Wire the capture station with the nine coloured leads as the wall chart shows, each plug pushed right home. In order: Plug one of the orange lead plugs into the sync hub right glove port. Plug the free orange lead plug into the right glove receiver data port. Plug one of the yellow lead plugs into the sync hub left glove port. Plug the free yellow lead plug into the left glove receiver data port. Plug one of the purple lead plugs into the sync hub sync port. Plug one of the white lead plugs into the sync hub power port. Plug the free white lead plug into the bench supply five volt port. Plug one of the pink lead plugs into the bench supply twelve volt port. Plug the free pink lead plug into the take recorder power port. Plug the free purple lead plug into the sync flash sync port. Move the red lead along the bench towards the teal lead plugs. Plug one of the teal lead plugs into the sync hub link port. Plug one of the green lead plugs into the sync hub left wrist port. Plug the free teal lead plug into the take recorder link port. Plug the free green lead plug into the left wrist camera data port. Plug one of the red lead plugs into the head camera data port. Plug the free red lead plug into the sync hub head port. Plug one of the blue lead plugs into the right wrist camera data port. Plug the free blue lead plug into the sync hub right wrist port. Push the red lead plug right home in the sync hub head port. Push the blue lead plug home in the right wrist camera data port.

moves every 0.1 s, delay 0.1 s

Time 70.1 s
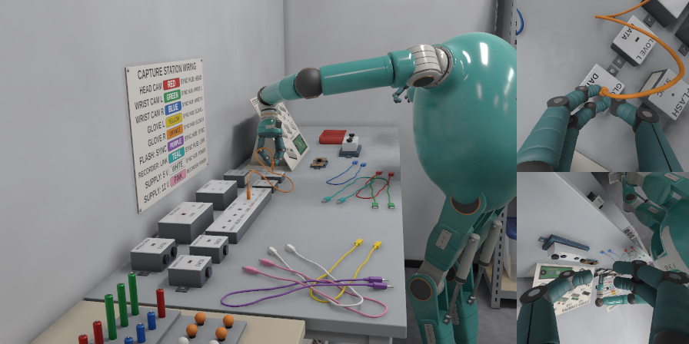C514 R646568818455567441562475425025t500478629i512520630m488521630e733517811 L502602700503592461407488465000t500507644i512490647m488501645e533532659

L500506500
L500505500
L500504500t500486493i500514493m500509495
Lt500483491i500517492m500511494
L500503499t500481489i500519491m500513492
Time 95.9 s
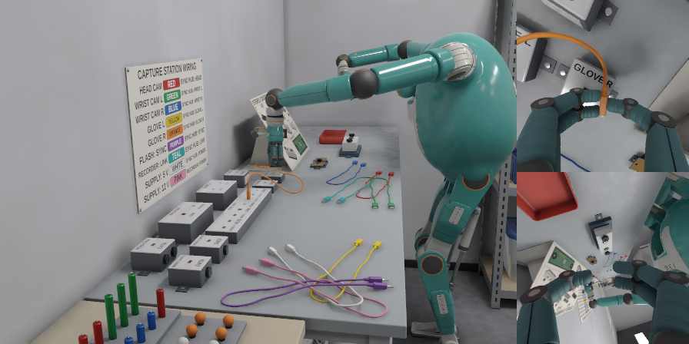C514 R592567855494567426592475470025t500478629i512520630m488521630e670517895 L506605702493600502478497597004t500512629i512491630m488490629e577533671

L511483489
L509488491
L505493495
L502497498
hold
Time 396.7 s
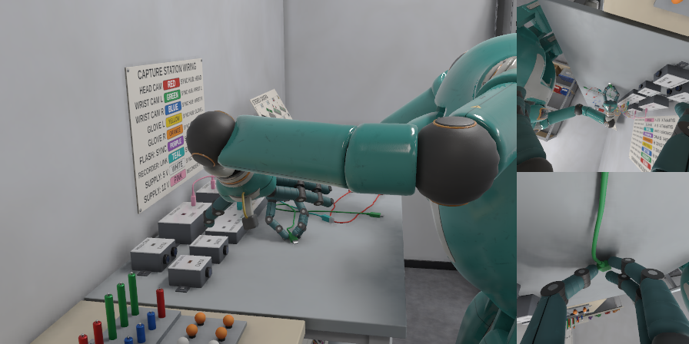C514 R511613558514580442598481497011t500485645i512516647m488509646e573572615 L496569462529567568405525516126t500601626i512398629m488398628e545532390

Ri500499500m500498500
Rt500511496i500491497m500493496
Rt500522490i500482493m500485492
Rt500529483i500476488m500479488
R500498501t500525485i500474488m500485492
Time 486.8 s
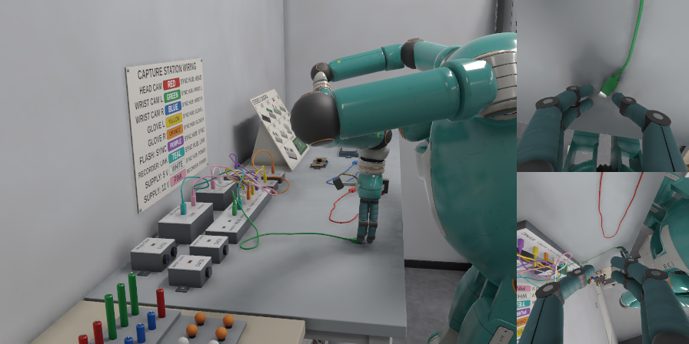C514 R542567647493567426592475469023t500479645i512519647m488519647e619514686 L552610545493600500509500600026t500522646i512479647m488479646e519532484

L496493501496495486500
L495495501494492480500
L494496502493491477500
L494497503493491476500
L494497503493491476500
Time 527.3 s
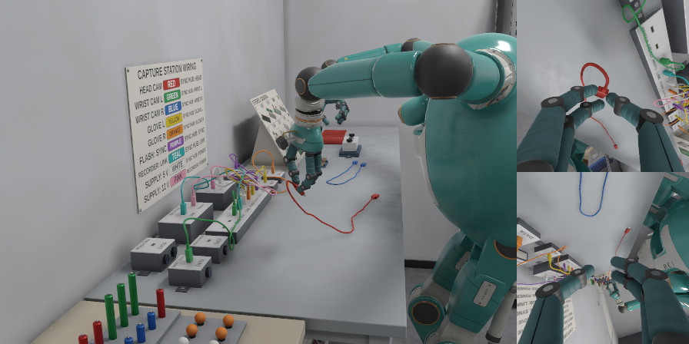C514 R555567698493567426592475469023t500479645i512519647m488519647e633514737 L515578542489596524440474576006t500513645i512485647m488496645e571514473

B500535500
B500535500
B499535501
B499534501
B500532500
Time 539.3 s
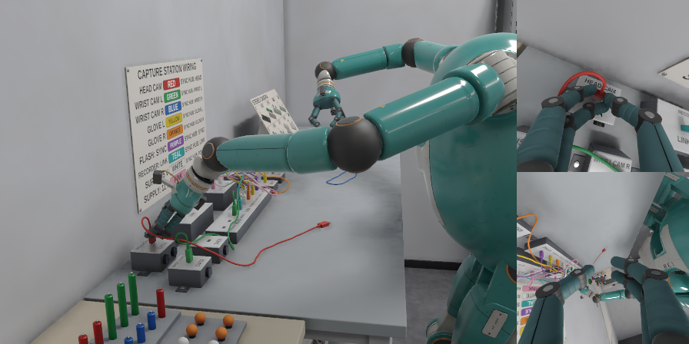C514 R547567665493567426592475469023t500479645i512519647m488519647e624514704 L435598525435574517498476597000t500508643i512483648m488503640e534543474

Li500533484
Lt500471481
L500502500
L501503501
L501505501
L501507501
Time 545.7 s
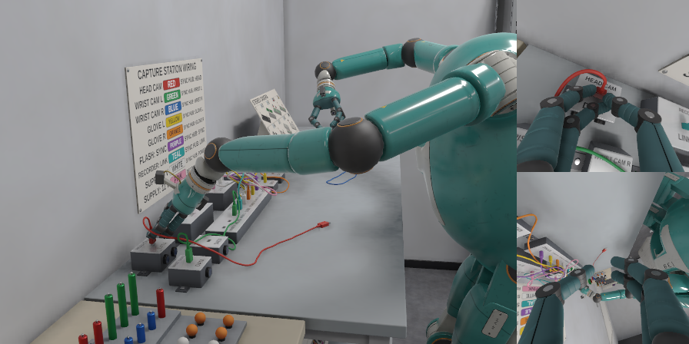C514 R547567665493567426592475469023t500479645i512519647m488519647e624514704 L436599525435574517498476597000t500508643i512483647m488506642e535544474

L502502503
L502503504
L501504504
L501507504
L502509504
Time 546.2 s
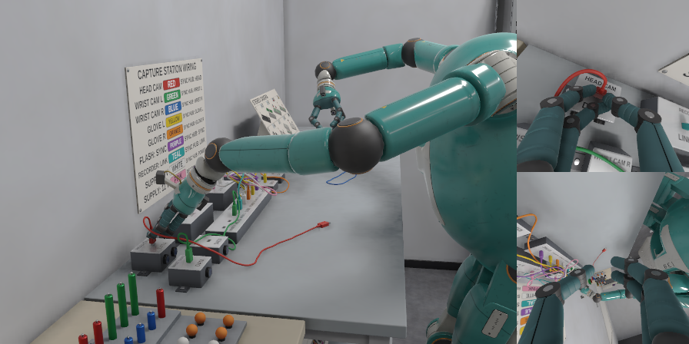C514 R547567665493567426592475469023t500479645i512519647m488519647e624514704 L436599525434573516498476597000t500508643i512483646m488506642e535544474

L502511503
L502513503
L502515502500501498500
L501516502
L501517502
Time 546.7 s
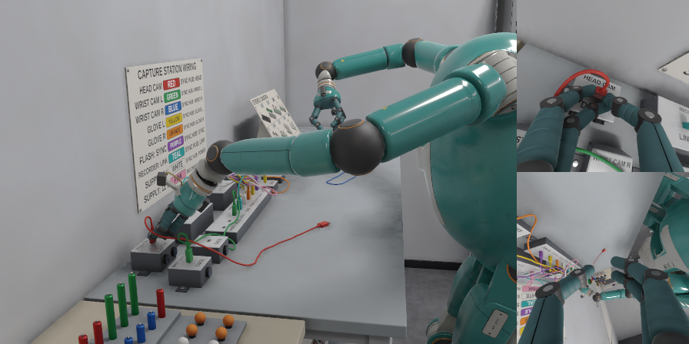C514 R548567665493567426592475469023t500479645i512519647m488519647e624514704 L436600525434573517499476597000t500508643i512483646m488506642e535545474

hold
hold
hold
hold
L500505500t500475483m500515490
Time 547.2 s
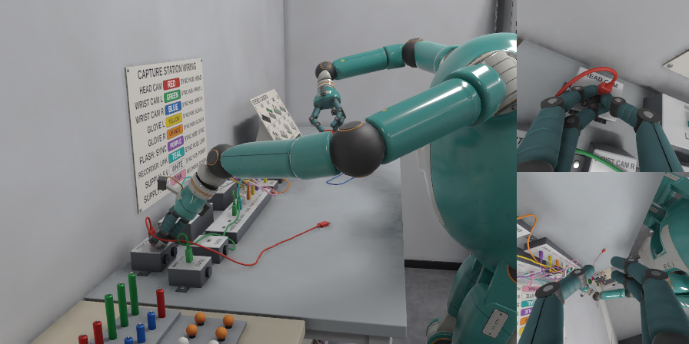C514 R547567665493567426592475469023t500479645i512519647m488519647e624514704 L437602525434573517499476597000t500505642i512486646m488506642e535546474

L500502499t500484490i500519492m500506495
L499499500502498498500t500501499i500505498m500488502
L498497501503496498500t500514503i500495501m500477505
L497493502504495499500t500515504i500493502m500476505
L496491503505494499500t500514504i500492502
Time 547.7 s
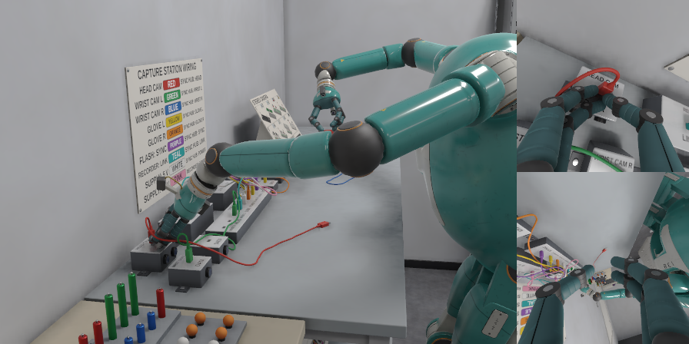C514 R547567665493567426592475469023t500479645i512519647m488519647e624514704 L436600525435574517493472596017t500518645i512482647m488485646e535545474

L497491502505494498500t500508502i500494501
L497492501504494498500t500503500i500498500
L497493500504494499500t500500499
L498496501503496499500t500499500i500501500
L500498500
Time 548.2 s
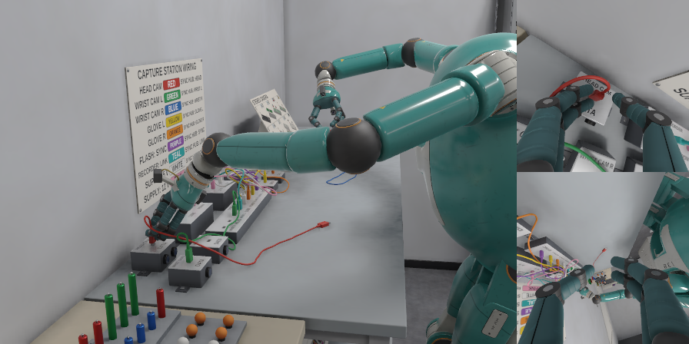C514 R547567665493567426592475469023t500479645i512519647m488519647e624514704 L435596526435574516484466592025t500522645i512479647m488480647e534544475

L500500500500499500500i500501500
hold
hold
L500500498t500495500i500505500m500505500
L500500497t500494500i500506500
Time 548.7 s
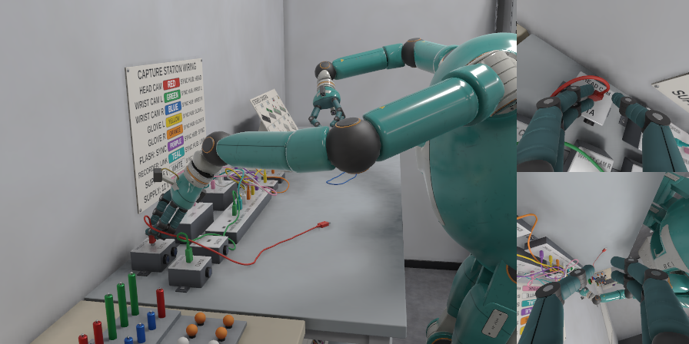C514 R547567665493567426592475469023t500479645i512519647m488519647e624514704 L435596526435574516483466592023t500520646i512480647m488480647e534544475

Lt500494500i500506500m500506500
Lt500494500i500506500m500506500
Lt500494500i500506500m500506500
Lt500494500i500506500m500506500
Lt500494500i500506500m500506500
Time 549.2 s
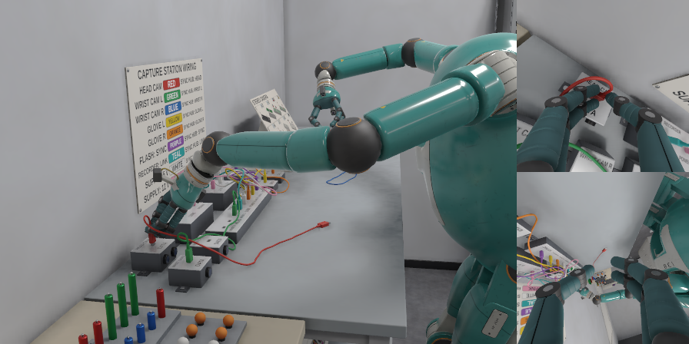C514 R547567665493567426592475469023t500479645i512519647m488519647e624514704 L435596525435574516483466592005t500511646i512490647m488489647e534544475

Lt500496500i500506500m500506500
Lt500499499i500501499m500507499
Lm500508499
Lm500508499
L500502501t500496499i500504499m500503499
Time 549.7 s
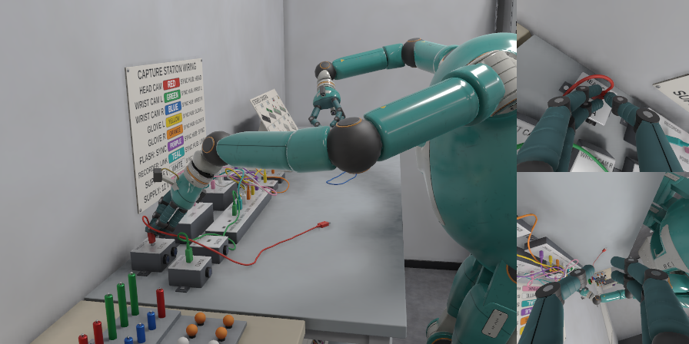C514 R547567665493567426592475469023t500479645i512519647m488519647e624514704 L435596525435574515483466592000t500510646i512490647m488495648e534544475

Lt500492497i500507498m500504497
Lt500489495i500510496m500506496
Lt500488494i500512495m500506496
Lt500490495
hold
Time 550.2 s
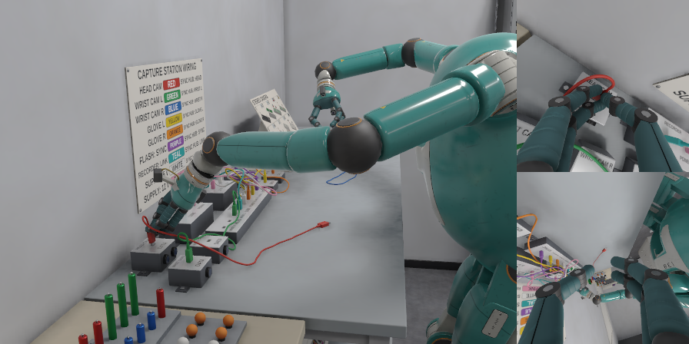C514 R547567665493567426592475469023t500479645i512519647m488519647e624514704 L435596525435574515483466592000t500505644i512491647m488498645e534544475

L500503500499500501500m500505498
L501504500497500502500
L501506500
L501508500498500500500
L501510499
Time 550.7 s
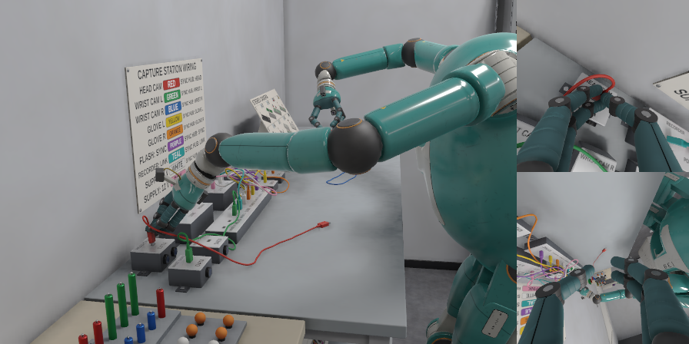C514 R547567665493567426592475469023t500479645i512519647m488519647e624514704 L435596525433573513484468593000t500506644i512492647m488498645e534544475

L501512499
L501513499
L501514498
L500514498
hold
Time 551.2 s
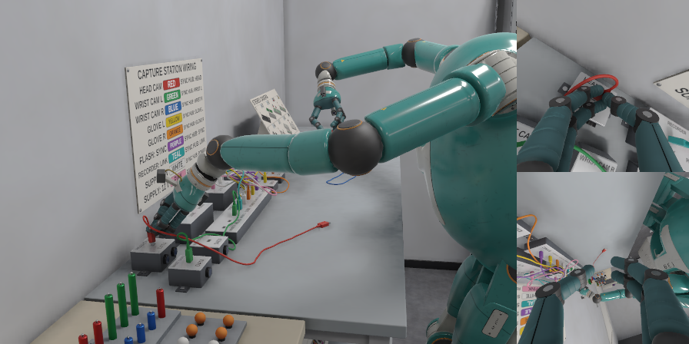C514 R547567665493567426592475469023t500479645i512519647m488519647e624514704 L435597526432572514485468593000t500508645i512493646m488500645e534545475

hold
hold
hold
hold
hold
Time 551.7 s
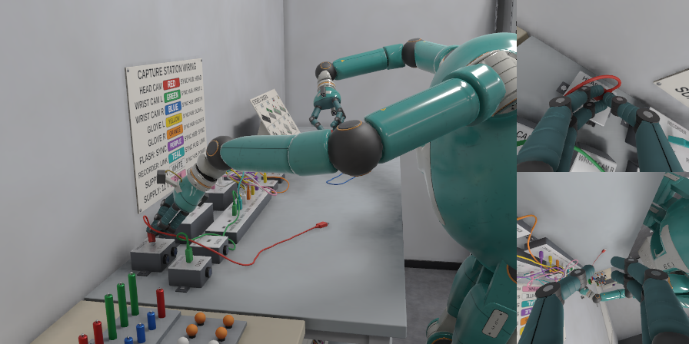C514 R547567665493567426592475469023t500479645i512519647m488519647e624514704 L435597526432572514485468593000t500509645i512493646m488500645e534545475

hold
hold
hold
hold
hold
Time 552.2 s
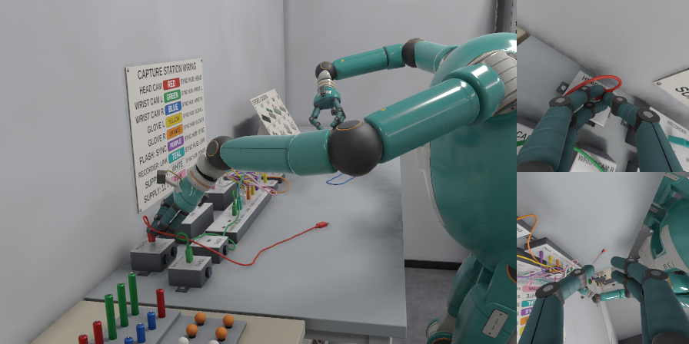C514 R547567665493567426592475469023t500479645i512519647m488519647e624514704 L435597526432572514485468593000t500509645i512493646m488500645e534545476

hold
hold
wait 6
L500507496500499497500
L500504497502499497500
L500502496502499497500
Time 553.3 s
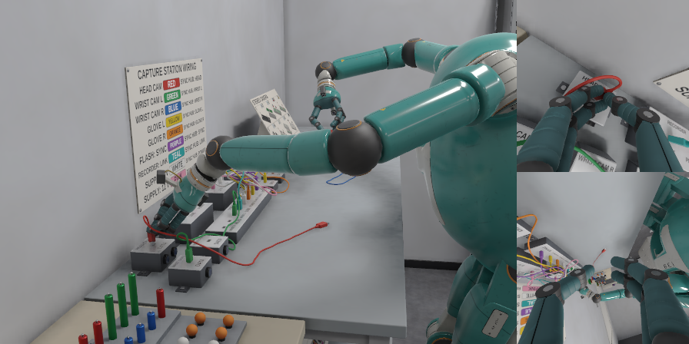C514 R547567665493567426592475469023t500479645i512519647m488519647e624514704 L435597526433573515484467593000t500509645i512493647m488500645e534545475

L500501495502500498500
L500502494
L500504494
L500505495
hold
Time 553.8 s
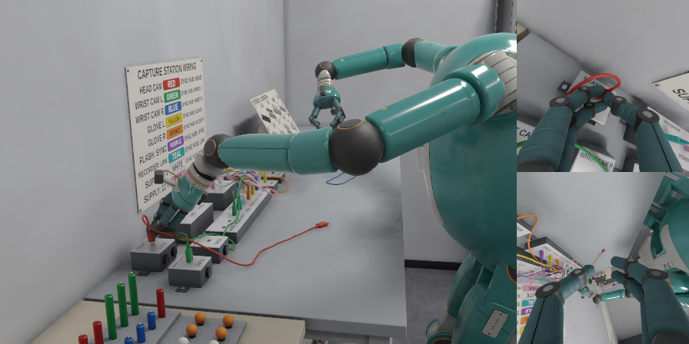C514 R547567665493567426592475469023t500479645i512519647m488519647e625514704 L436596525434573517484464592000t500509645i512493647m488500645e535545474

L500505496499499499500
hold
hold
L499505495
L499505493
L499506492500499499500
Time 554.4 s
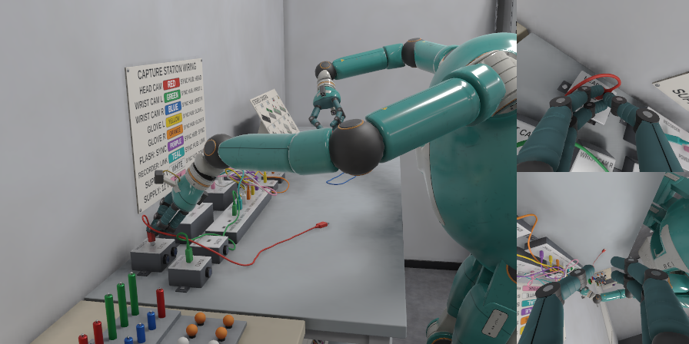C514 R547567665493567426592475469023t500479645i512519647m488519647e624514704 L435596525434573517484464592000t500509645i512494646m488500645e535544474

L500509492
L500511492
L500513492i500508497
L500514492
L500515491
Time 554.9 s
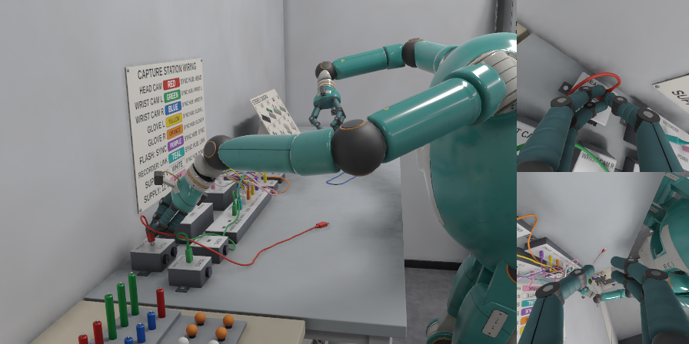C514 R547567665493567426592475469023t500479645i512519647m488519647e624514704 L435596524433572519484462591000t500511646i512496646m488501644e535545473

L501515491
hold
hold
L501514490499499496500
L501514489500499496500
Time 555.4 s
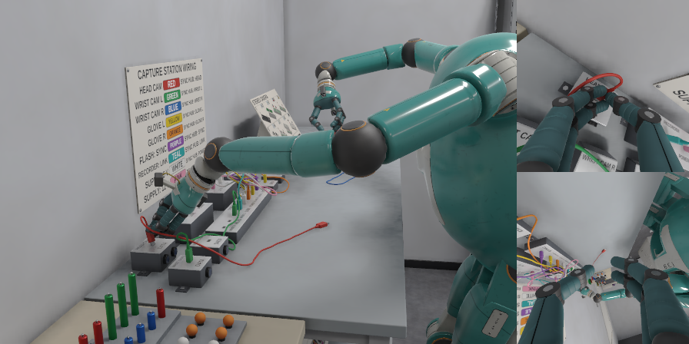C514 R547567665493567426592475469023t500479645i512519647m488519647e624514704 L435597524433572519485461591000t500512646i512497646m488502644e536545473

L502515489501499496500
L502515489501499496500
hold
Li500504498
hold
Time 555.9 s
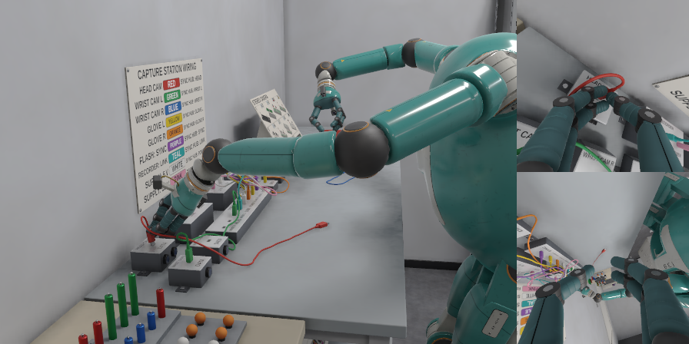C514 R547567665493567426592475469023t500479645i512519647m488519647e624514704 L436597524435572523485457589000t500513647i512498645m488502644e536545472

hold
L500508495t500486494i500501498m500499500
L500502498t500495497i500493500m500489502
L500501499t500506499i500484501m500479503
Lt500511500i500482502m500478503
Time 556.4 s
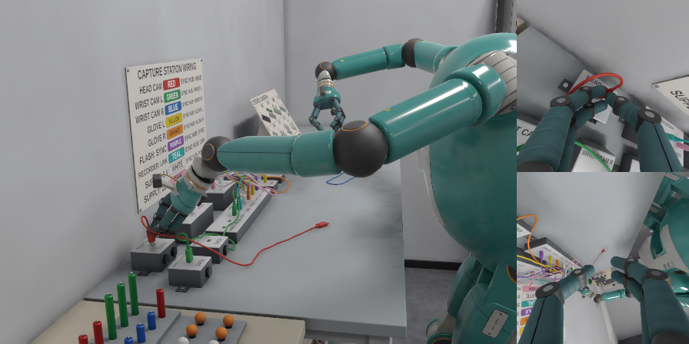C514 R547567665493567426592475469023t500479645i512519647m488519647e624514704 L436597524436574522483459589003t500513645i512492645m488493645e536545472

L499501498t500513500i500484501
Lt500507500i500492500
Lt500502500i500497500m500497500
hold
hold
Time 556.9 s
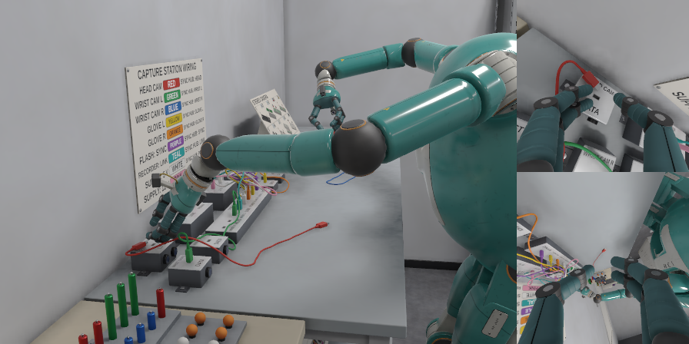C514 R547567665493567426592475469023t500479645i512519647m488519647e625514704 L436597523436574521482459590028t500523645i512477646m488478647e535545472

hold
L502499500t500504500i500497500m500496500
L503495499
L504490498i500497500
L505486497
L506483492498502501500
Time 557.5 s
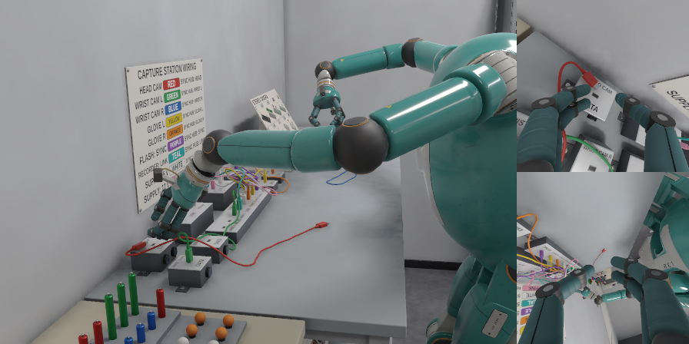C514 R547567665493567426592475469023t500479645i512519647m488519647e624514704 L438591522436574521483460590036t500527646i512474647m488474647e536542470

L507482487495504501500
L508482482494505501500
L507481479493506502500
L507481478493507503500
L508481479493506502500
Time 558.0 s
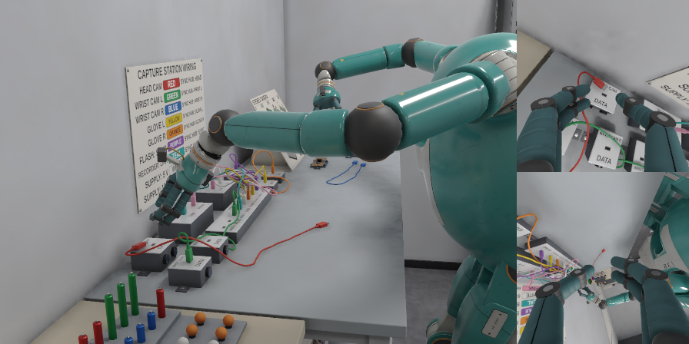C514 R547567665493567426592475469023t500479645i512519647m488519647e624514704 L442581513435574519493470595036t500527646i512474647m488474647e540534461

L507485483494504501500
L504490489496503501500
L501496495498502501500
hold
L500501500
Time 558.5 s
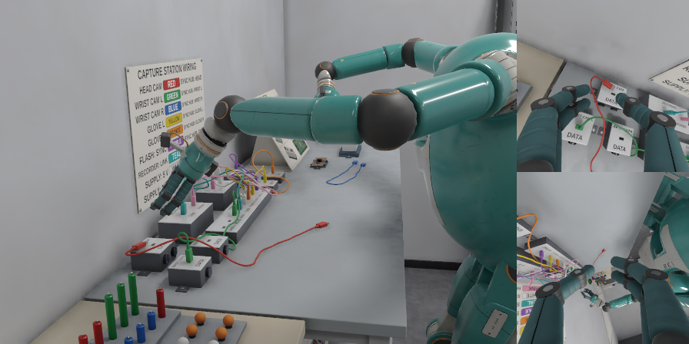C514 R547567665493567426592475469023t500479645i512519647m488519647e624514704 L444576508435574517498476597036t500527646i512474647m488474647e543530457

hold
L500502500499500499500t500496500i500504500m500505500
L496507500497497497500t500495500i500505500m500506500
L492513501495493495500t500495500i500505500
L488520503493490493500t500495500i500505500m500504500
L485525503490488491500t500498499i500502499m500502499
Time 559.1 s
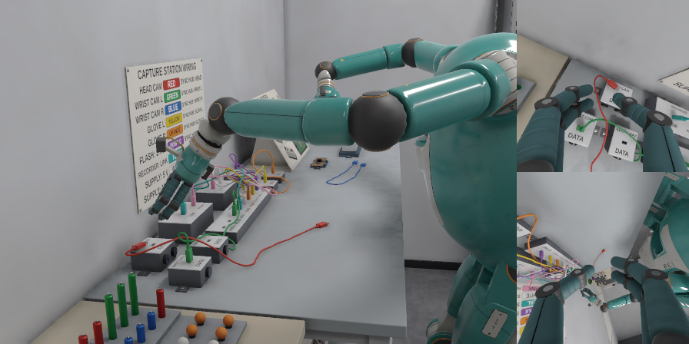C514 R547567665493567426592475469023t500479645i512519647m488519647e624514704 L440583508441581504485485598023t500521645i512480646m488481647e538532464

L484527503489487491500t500494498i500504499m500505498
L485526503490488492500t500498500i500501500m500502500
L490522502493492494500t500495499i500503499m500504499
L494518500496496497500t500493498i500506499m500506499
L496516499t500502501i500500501m500498501
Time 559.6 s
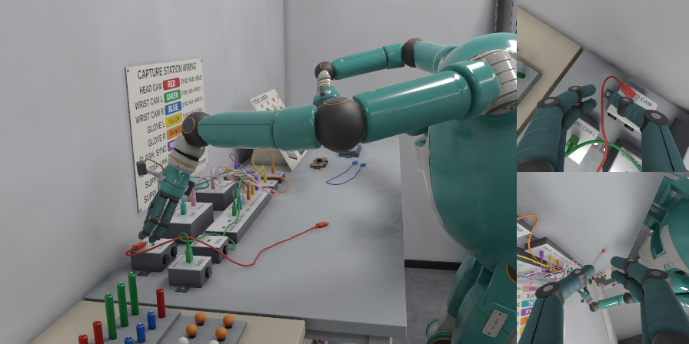C514 R547567665493567426592475469023t500479645i512519647m488519647e624514704 L435595508452587485470500595013t500515644i512484645m488485645e529537484

L497515499
L498515499m500496501
L498515500
L498513500
L498509499
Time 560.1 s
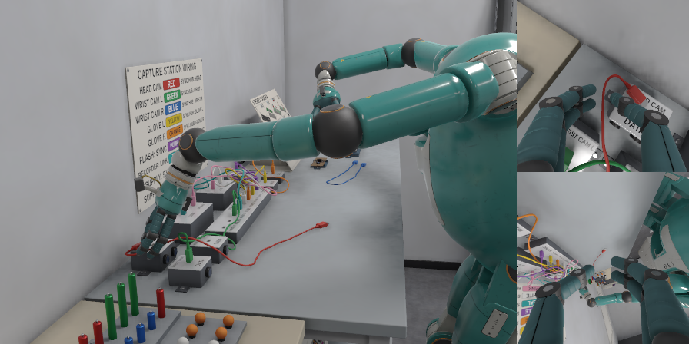C514 R547567665493567426592475469023t500479645i512519647m488519647e624514704 L433602507452587485469500595020t500519645i512482647m488482647e528540487

hold
hold
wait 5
Lt500495500i500505500m500505500
hold
Lt500495500i500505500m500505500
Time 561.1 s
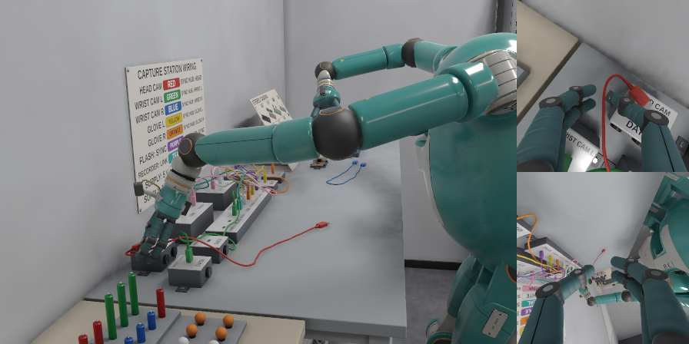C514 R547567665493567426592475469023t500479645i512519647m488519647e624514704 L433603507452586485470500595015t500517646i512484647m488484647e528541487

Lt500495500i500506500m500505500
Lt500495500i500505500m500505500
Lt500495500i500506500m500505500
Lt500495500i500506500m500505500
Lt500495500i500506500m500505500
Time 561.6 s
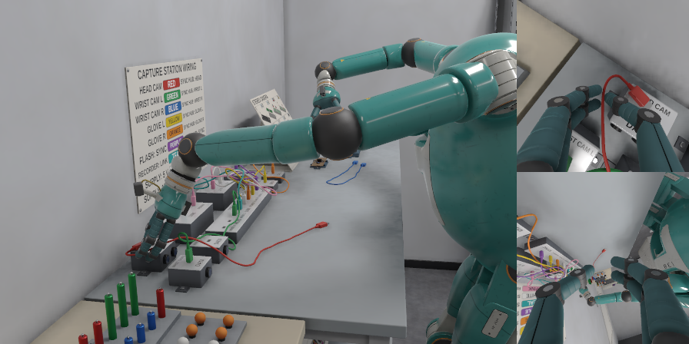C514 R547567665493567426592475469023t500479645i512519647m488519647e624514704 L433603507452586485469500595001t500509646i512492647m488491647e528541487

Lt500494500i500507499m500505500
Lt500494499i500507499m500505500
Lt500497498i500504498m500501499
Lt500491496i500509496m500505498
Lt500486493i500513494m500508496
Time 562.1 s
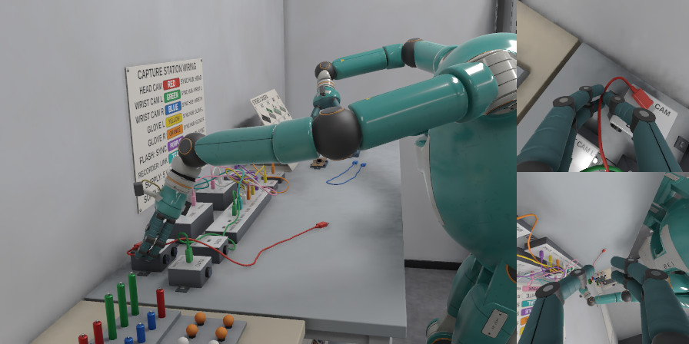C514 R547567665493567426592475469023t500479645i512519647m488519647e624514704 L433603507452586485469500595000t500508647i512494648m488497647e528541487

Lt500483492i500515493m500510495
Li500514494
Lt500486493m500507497
hold
hold
